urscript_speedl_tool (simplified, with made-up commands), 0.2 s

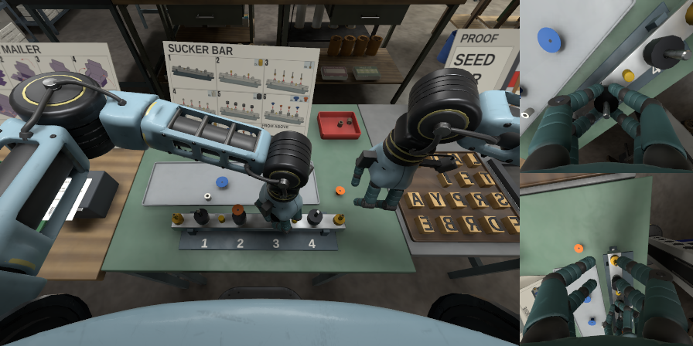R 220 396 206, 1 100 0, -12 0 -99, 28, tips 19 -22 131, 19 22 131, -19 22 131, -19 -22 131. L 40 481 187, -1 100 0, 70 0 -71, 5, tips 20 10 129, 19 -11 130, -19 -11 130, -19 11 129. Base. Head 0 57. Camera 560, 0 84 54, 100 0 0

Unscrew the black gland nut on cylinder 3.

right: speedl(in_tool([0.000, 0.000, 0.000, 0.00, 0.00, 0.00]), a=5)
right: rq_move(192)
right: set_thumb([0.000, 0.000, 0.000])
right: set_index([0.000, 0.000, 0.000])
right: set_middle([0.000, 0.000, 0.000])
right: set_ring([0.000, 0.000, 0.000])
left: speedl(in_tool([0.000, 0.000, 0.000, -0.02, -0.01, -2.19]), a=5)
left: rq_move(255)
left: set_thumb([0.000, 0.000, 0.000])
left: set_index([0.000, 0.000, 0.000])
left: set_middle([0.000, 0.000, 0.000])
left: set_ring([0.000, 0.000, 0.000])
set_base([0.000, 0.000, 0.00])
set_head([0.00, 0.00])
